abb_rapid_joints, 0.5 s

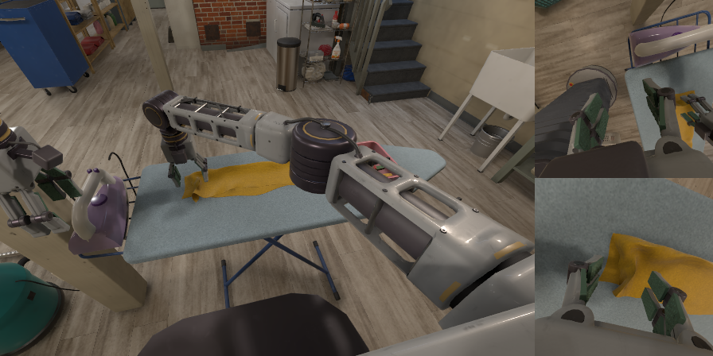R joints 83 -8 -88 42 82 -89 51, 661 105 935, -1 -5 -100, 0 -100 5, 74. L joints 103 75 -87 125 -79 100 -36, 437 302 1110, 1 0 -100, 100 4 1, 70. Torso joints 360. Camera 106 -15 1447, 69 -16 -71, -22 -98 0
T_ROB_R: MoveAbsJ [83.3,-8.2,-88.4,42.5,82.2,-89.2,51.0], vmax, fine, tool0;
T_ROB_R: g_MoveTo 73.9;
T_ROB_L: MoveAbsJ [103.1,74.5,-87.0,125.0,-78.7,100.2,-36.1], vmax, fine, tool0;
T_ROB_L: g_MoveTo 70.3;
Set_torso [359.8];

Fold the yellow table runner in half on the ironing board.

T_ROB_R: MoveAbsJ [83.1,-1.4,-88.9,57.6,83.1,-88.9,67.2], vmax, fine, tool0;
T_ROB_R: g_MoveTo 41.9;
T_ROB_L: MoveAbsJ [103.2,74.5,-87.0,124.9,-78.6,100.3,-36.1], vmax, fine, tool0;
Set_torso [358.7];
